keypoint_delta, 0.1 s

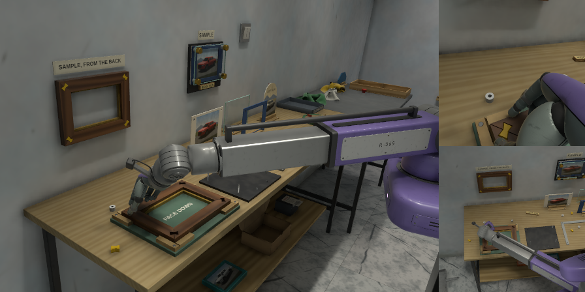R -203 531 858, -44 89 -11, -18 4 98, 15, tips 15 23 122, 15 72 123, 6 35 82, -9 31 73, -18 31 66. Base. Camera 578, 2 37 93, 100 -6 0

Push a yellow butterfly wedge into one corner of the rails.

R499495505500502503498499512t500500500i500500500m500501503r500500502l500501501 B500500500
